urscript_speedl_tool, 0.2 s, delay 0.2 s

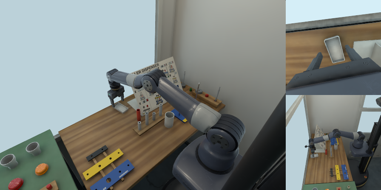R -198 722 846, 0 100 0, 64 0 77, 78. Base. Camera 778, -2 62 79, 100 3 0

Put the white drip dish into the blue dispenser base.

speedl(in_tool([-0.003, 0.004, 0.071, 0.00, 0.00, 0.00]), a=5)
rq_move(74)
set_base([0.000, 0.000, 0.00])
